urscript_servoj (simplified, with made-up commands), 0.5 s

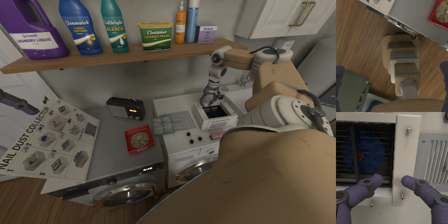R joints 109 79 -119 69 -81 6 24, 293 -642 163, 1 -1 -100, 56 83 0, 25, tips 0 -21 146, 0 21 147. L joints 156 -10 -147 72 -34 80 -89, 398 96 486, 0 0 -100, 0 -100 0, 126, tips 0 75 146, 0 -74 147. Torso joints 621. Base. Head -45 44. Camera 73 -62 645, 51 -51 -70, -71 -71 0
right: servoj([1.8986, 1.3839, -2.0699, 1.2124, -1.4050, 0.1084, 0.4178])
right: rq_move(205)
right: set_thumb([0.000, -0.021, 0.146])
right: set_index([0.000, 0.021, 0.147])
left: servoj([2.7164, -0.1791, -2.5586, 1.2565, -0.5948, 1.4030, -1.5587])
left: rq_move(0)
left: set_thumb([0.000, 0.075, 0.146])
left: set_index([0.000, -0.074, 0.147])
set_torso([0.621])
set_base([0.000, 0.000, 0.0000])
set_head([-0.7841, 0.7687])

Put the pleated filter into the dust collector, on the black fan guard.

right: servoj([1.7369, 1.1531, -1.9836, 1.3679, -1.3154, 0.1102, 0.8109])
right: rq_move(206)
right: set_thumb([0.000, -0.020, 0.146])
right: set_index([0.000, 0.020, 0.147])
left: servoj([2.7186, -0.1789, -2.5553, 1.2587, -0.5962, 1.4020, -1.5570])
set_base([0.000, 0.000, -0.0004])
